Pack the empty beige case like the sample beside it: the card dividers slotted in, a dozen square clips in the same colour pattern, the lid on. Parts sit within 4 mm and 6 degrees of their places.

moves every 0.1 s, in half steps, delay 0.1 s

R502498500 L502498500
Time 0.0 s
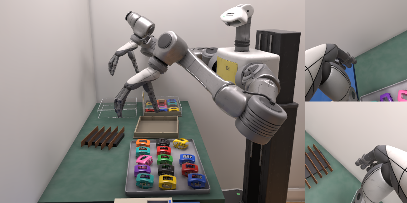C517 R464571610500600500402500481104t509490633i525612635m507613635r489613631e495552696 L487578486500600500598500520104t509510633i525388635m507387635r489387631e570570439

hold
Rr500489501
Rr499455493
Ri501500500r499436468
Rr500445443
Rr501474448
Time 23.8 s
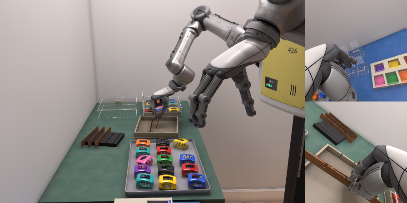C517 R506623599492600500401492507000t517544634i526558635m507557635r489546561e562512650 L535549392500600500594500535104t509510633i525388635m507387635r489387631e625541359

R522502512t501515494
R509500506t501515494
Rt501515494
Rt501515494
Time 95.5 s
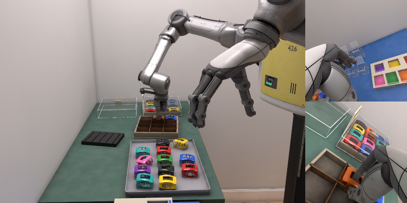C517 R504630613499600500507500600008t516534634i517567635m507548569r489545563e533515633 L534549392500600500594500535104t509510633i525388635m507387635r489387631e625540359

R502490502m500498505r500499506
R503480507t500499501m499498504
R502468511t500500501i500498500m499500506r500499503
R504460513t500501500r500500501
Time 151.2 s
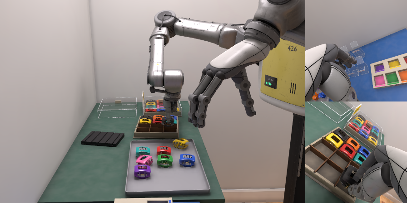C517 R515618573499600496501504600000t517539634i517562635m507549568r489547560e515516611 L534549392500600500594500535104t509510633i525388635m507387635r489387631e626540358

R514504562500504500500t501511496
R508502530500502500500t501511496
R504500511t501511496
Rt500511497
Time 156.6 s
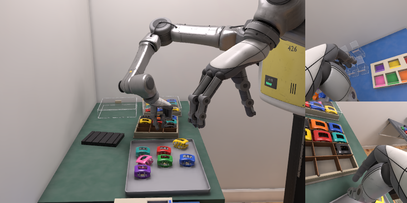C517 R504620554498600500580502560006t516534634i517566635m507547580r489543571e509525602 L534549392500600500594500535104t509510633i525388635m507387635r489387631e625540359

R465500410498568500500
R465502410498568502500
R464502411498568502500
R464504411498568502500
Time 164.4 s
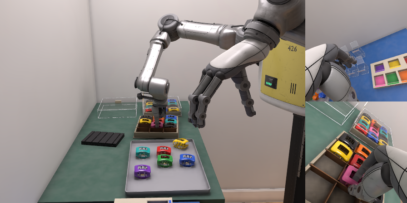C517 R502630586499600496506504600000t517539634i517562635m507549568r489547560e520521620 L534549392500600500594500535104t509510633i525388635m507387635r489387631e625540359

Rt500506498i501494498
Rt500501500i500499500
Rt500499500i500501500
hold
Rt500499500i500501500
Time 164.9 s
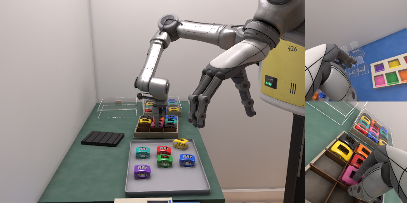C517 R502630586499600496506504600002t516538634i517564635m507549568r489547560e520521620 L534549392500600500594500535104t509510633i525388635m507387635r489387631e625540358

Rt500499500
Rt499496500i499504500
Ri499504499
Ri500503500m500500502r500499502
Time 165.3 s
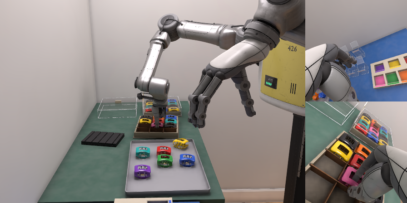C517 R502630586499600496506504600006t516535634i517566635m507549568r489547560e520521620 L534549392500600500594500535104t509510633i525388635m507387635r489387631e625540359

Rt500498500i500501500m500499505r500498505
Rm500499504r500497507
R502496502m499499507r500498507
R503488505m499500505r500499506
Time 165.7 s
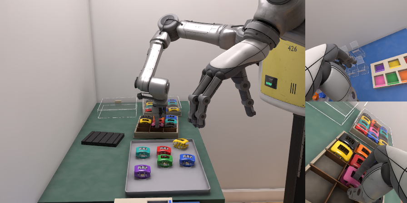C517 R502630586499600496506504600009t516533634i517568635m507547572r489544566e520521620 L534549392500600500594500535104t509510633i525388635m507387635r489387631e625540359

R502476509
R504466511t500501500m500500505
R504460513t500505499i500496499m500500503
R500464502t500501500i500499500m500500503r500500501
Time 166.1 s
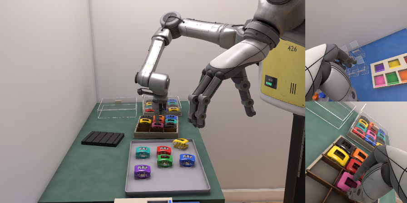C517 R502624588499600496506504600008t516533634i517568635m507547578r489544571e523518623 L534549392500600500594500535104t509510633i525388635m507387635r489387631e625540358

R496476481t500502500i500499500
R490488447500498498500t500505499i500496499m500500499r500500499e466498457
R482496413502496498500t500499500i500501500m500500501r500499500
R477498388502494500500i500501500r500499500
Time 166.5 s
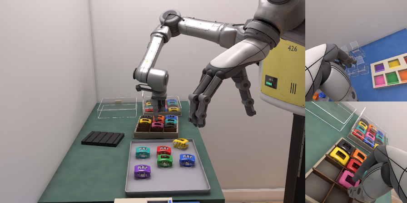C517 R500620581499600496505504600002t516538634i517565635m507547579r489544571e522515620 L534549392500600500593500535104t509510633i525388635m507387635r489387631e625540359

R476498375502494500500m500500501r500500501
R476498371502494500500
R476500373502494500500e451522378
R474504373500494500500
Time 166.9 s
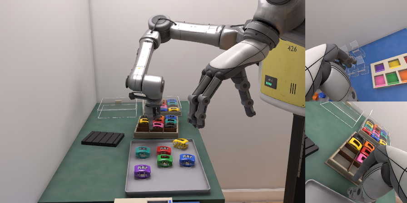C517 R495620553500600499501501600006t516534634i517567635m507547580r489543572e508520598 L534549392500600500594500535104t509510633i525388635m507387635r489387631e625540359

R474506375500492500500
R478508384500494500500
R482508403500496500500
R487506430500496502500
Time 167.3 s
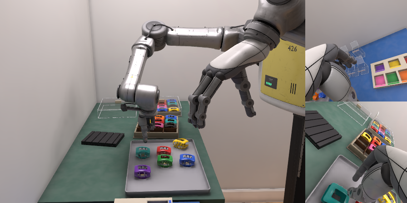C517 R489622526501600500497500600006t516534634i517567635m507547580r489543572e501525573 L534549392500600500594500535104t509510633i525388635m507387635r489387631e625540358

R493502464
R496500487
hold
hold
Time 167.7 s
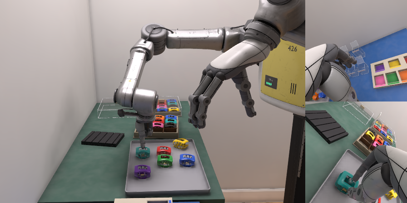C517 R488622518500600500495500600006t516534634i517567635m507547580r489543572e501528563 L535549392500600500594500535104t509510633i525388635m507387635r489387631e626540358

hold
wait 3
R501498504
hold
hold
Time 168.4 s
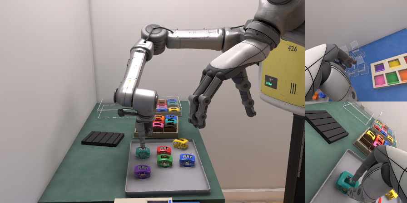C517 R487622519500600500495500600006t516534634i517567635m507547580r489543572e501528563 L534549392500600500594500535104t509510633i525388635m507387635r489387631e626540358

hold
R501506504
R503516505500498500500
R503528505
R504534503
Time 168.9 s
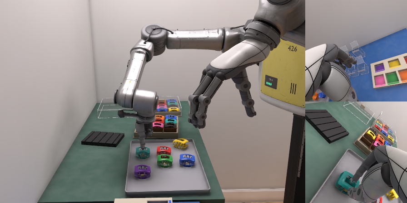C517 R488624519500600500495500600006t516534634i517567635m507547580r489543572e501529563 L534549392500600500594500535104t509510633i525388635m507387635r489387631e626540358

R504528503
R502516502
R502506502
hold
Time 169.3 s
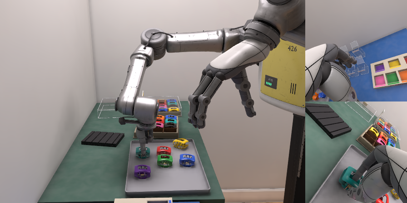C517 R488630519500600500495500600006t516534634i517567635m507547580r489543572e501533562 L534549392500600500594500535104t509510633i525388635m507387635r489387631e626540358

hold
Rt500501500
Rt501504500i500497500
hold
Rt501504500
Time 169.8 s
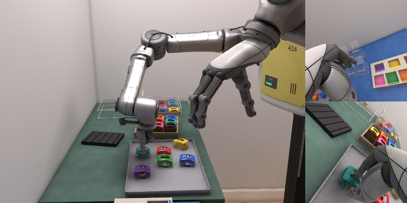C517 R488631519500600500494500600005t516535634i517566635m507547580r489543572e501533562 L534549392500600500594500535104t509510633i525388635m507387635r489387631e626540358

Rt500504500i500497500
Rt500499500i500501500
Rt500503499i500496499m500500499r500500499
Rt500508497i501492497m500500496r500500497
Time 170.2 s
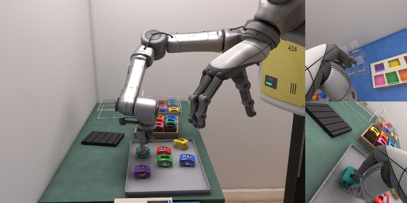C517 R488631519500600500494500600001t516538634i517565635m507547580r489543572e501533562 L534549392500600500594500535104t509510633i525388635m507387635r489387631e626540358

Rt501511497i502490497
Rt501510497m500500496r500500497
Rt500510497m500500497r500500497
Rt500509497i501491497m500500497r500500497
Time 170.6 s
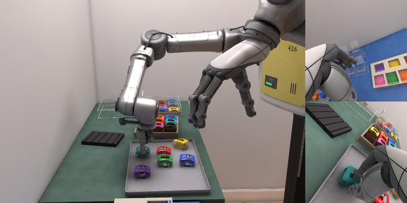C517 R488631519500600500494500600000t517539634i518563635m507547576r489543569e501533562 L534549392500600500594500535104t509510633i525388635m507387635r489387631e626540358

Rt501509497m500500497r500500497
Rt501509497m500500497r500500497
R500490502
R500478502t500509497m500500497r500501497
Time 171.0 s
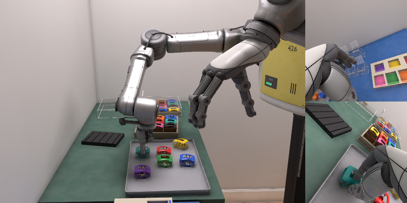C517 R488631519500600500494500600000t517540634i517563635m507547573r489544565e501533562 L534549392500600500594500535104t509510633i525388635m507387635r489387631e626540358

R502458502t500509497m500500497
R503442505t500509497m500500497r500501498
R502446519t500509497m500501498r500501498
R501462539500502500500t500509497m500501498
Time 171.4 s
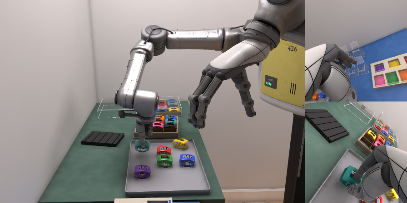C517 R488622520500600500494500600000t517540634i517563635m507548569r489545562e501528564 L534549392500600500594500535104t509510633i525388635m507387635r489387631e626540358

R498482571498504500500t500509497r500502499
R497494599498504500500t500509497e512480586
R499498620498506500500t500509497e518478593
R500498626498506500500t500509497
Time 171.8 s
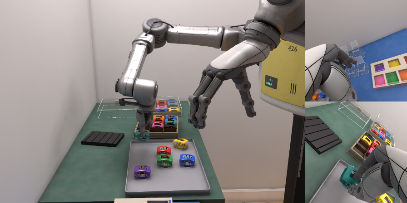C517 R487617534499600499496501600000t517540634i517563635m507549568r489546560e502522578 L534549392500600500594500535104t509510633i525388635m507387635r489387631e626540358

R499500628498506500500t500509497
R499502628498506500500t500509497
R500504626500504500500t500509497
R499504620500504502500t500509497
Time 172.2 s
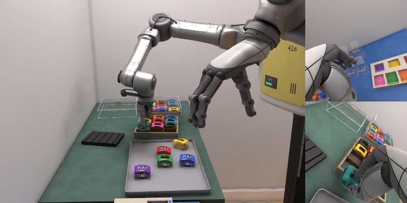C517 R487618561499600497501503600000t517540634i517563635m507549567r489547560e510518602 L534549392500600500594500535104t509510633i525388635m507387635r489387631e626540358

R498504602500504502500t500509497
R501502580500504500500t500509497
R501500549t500509497
R502500523t500509497
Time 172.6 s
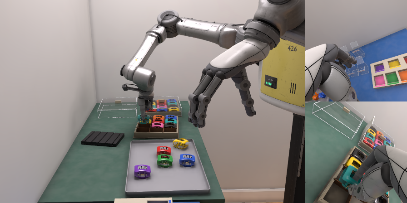C517 R486619584499600496504504600000t517540634i517563635m507549567r489547560e520516618 L534549392500600500594500535104t509510633i525388635m507387635r489387631e626540358

R501500506t500509497
Rt500509497
Rt500509497
Rt500509497
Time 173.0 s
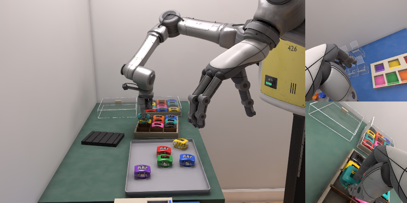C517 R486619587499600496504504600000t517540634i517563635m507549567r489547560e521516620 L534549392500600500594500535104t509510633i525388635m507387635r489387631e625540358

Rt500509497
Rt500509497
R502498498t500509497
R503498496t500509497
Rt500509497
Rt500509497
Rt500509497
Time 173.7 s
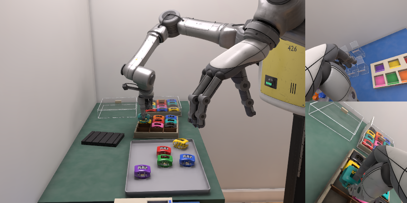C517 R486619586499600496504504600000t517540634i517563635m507549567r489547560e521516620 L534549392500600500594500535104t509510633i525388635m507387635r489387631e625540359

Rt500509497
R502500500t500509497
R502506500502502500500t500509497
R502518500504502501500t500509497e485508483
R502530498504500501500t500509497e480514476
R500534498t500509497
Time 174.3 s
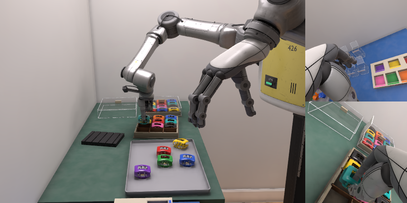C517 R486622586499600498505502600000t517540634i517563635m507549567r489547560e520517618 L534549392500600500594500535104t509510633i525388635m507387635r489387631e626540358

R502534500t500509497
R502528502t500509497
R503518505t500509497
R504508503t500509497
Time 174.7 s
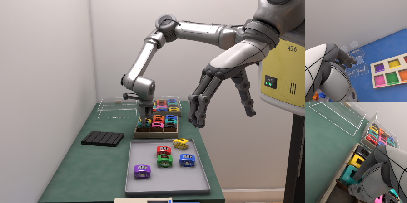C517 R486629587499600499505502600000t517540634i517563635m507549567r489547560e517521615 L534549392500600500594500535104t509510633i525388635m507387635r489387631e625540358

Rt500509497i501490497
Rt500509497
Rt500509497
Rt500509497
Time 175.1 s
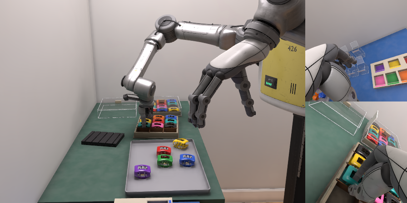C517 R487630587499600498505502600000t517539634i517563635m507548567r489547560e517522615 L534549392500600500594500535104t509510633i525388635m507387635r489387631e625540358

Rt500505499i501495499
Rt500501500i500501500
Rt500499500
hold
Rt500499500i500501500
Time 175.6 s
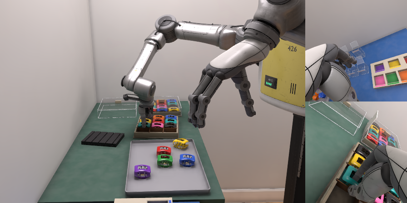C517 R487630587498600498505502600002t516538634i517564635m507548567r489547560e517522615 L534549392500600500594500535104t509510633i525388635m507387635r489387631e625540358

Rt500499500
Rt500497500i500503500
hold
Rm500500502r500499502
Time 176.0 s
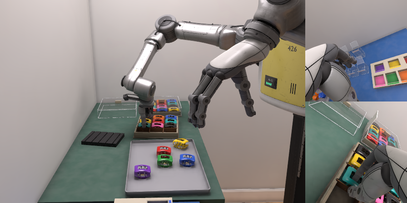C517 R487630587498600498505502600005t516536634i517566635m507548567r489547560e517522615 L534549392500600500594500535104t509510633i525388635m507387635r489387631e625540358

Rt499498500i499501500m500499505r500498505
R502496502i499501500m500499509r500499506
R502494502m500499505r500499506
R501488504t500499500r500499506
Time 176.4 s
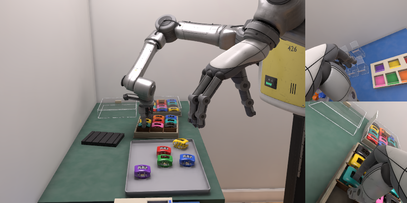C517 R486630587498600498505502600008t516534634i516568635m507547574r489545566e517521616 L534549392500600500594500535104t509510633i525388635m507387635r489387631e625540358

R502476509m500500502
R502466511m499500506r500499503
R504460513t500505499i500496499m499500504r500499500
R507464504t500500501i500499500m500500504r500500501
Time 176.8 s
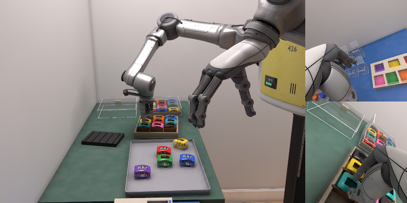C517 R486624589498600498505502600008t516533634i516568635m507547578r489544571e519519618 L534549392500600500594500535104t509510633i525388635m507387635r489387631e625540358

R513476484t500501500i500499500m500500501
R525488454t500504499i501496499m500500499r500500499
R538496422t500501500i500501500m500501500r500499500
R548498399502502498500t500504499i500497499r500500499e453512430
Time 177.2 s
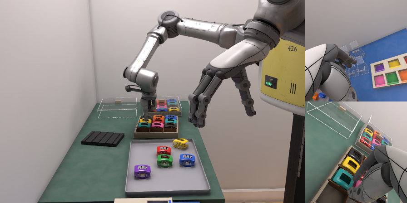C517 R491620582498600498505502600003t516537633i517565635m507547579r489544571e520516618 L534549392500600500594500535104t509510633i525388635m507387635r489387631e625540359

R555498386t500506498i500494498m500500497r500501497e448514412
R558498383t500509497i501491497r500500497
R558500383t499496501i499504501m500500501r500500502
R558500383t499495502i499506502m500500503r500499503
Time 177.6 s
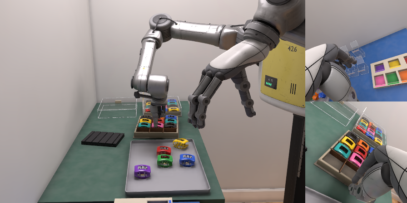C517 R502620558498600500506500600000t518543632i518559632m507547576r489544568e510519601 L534549392500600500594500535104t509510633i525388635m507387635r489387631e625540359

R558500383t499492503i499507503
R557500385498502498500r500500501e474524385
R558502383e481524378
R558504383t500499500e491532382
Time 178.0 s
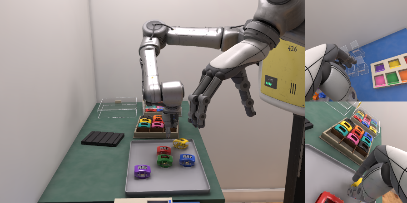C517 R514620532499600500506500600006t516535635i517567636m507547580r489543571e502525577 L534549392500600500594500535104t509510633i525388635m507387635r489387631e625540359

R555506386498500498500 Le496504501
R549506397
R541506414
R532510443
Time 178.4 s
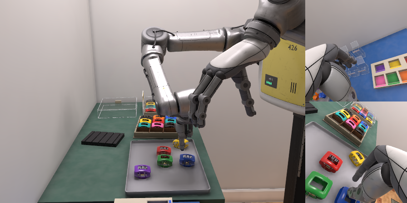C517 R526621508500600501506499600007t516534635i517567636m507547580r489543572e501531551 L534549392500600500594500535104t509510633i525388635m507387635r489387631e625539359

R516504469498500500500
R506500489
hold
hold
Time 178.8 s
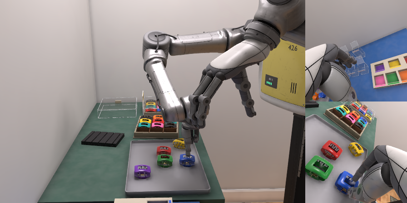C517 R529622501500600500506500600007t516534635i517567636m507547580r489543572e503534543 L534549392500600500594500535104t509510633i525388635m507387635r489387631e625540359

hold
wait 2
R501500504
hold
R499500504
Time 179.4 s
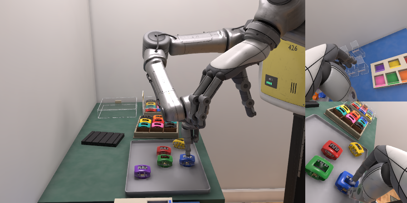C517 R529622501500600500506500600007t516534635i517567636m507547580r489543572e503534543 L534549392500600500594500535104t509510633i525388635m507387635r489387631e626540359

hold
hold
hold
R504506503500502500500
R504514503
